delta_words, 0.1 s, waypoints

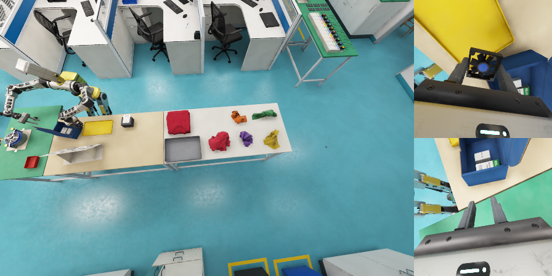R -1861 1531 722, 70 71 -10, -13 -1 -99, 32. L -1422 1565 706, 0 100 0, -67 0 -74, 59. Base. Camera 1682, 3 94 34, 100 -4 0

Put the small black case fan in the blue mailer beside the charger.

R right 0 tipaway 0 L left 60 up 5 near 24 ccw 17 close 4 B500500500
